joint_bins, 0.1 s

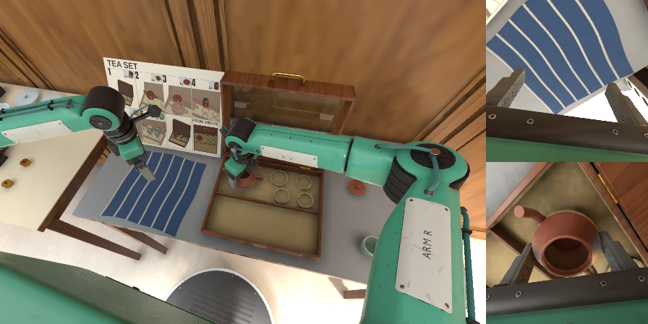R joints 83 15 -104 96 -98 75 -163, 522 16 849, -1 0 -100, 91 -41 -1, 85. L joints 64 65 -67 132 82 -96 22, 420 283 963, -1 -1 -100, -67 -74 1, 110. Torso joints 649. Base. Camera 193 -109 1507, 49 19 -85, 32 -95 -2

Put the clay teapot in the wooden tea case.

128 128 128 128 127 127 128 232 128 128 128 128 128 128 128 255 128 128 128 128
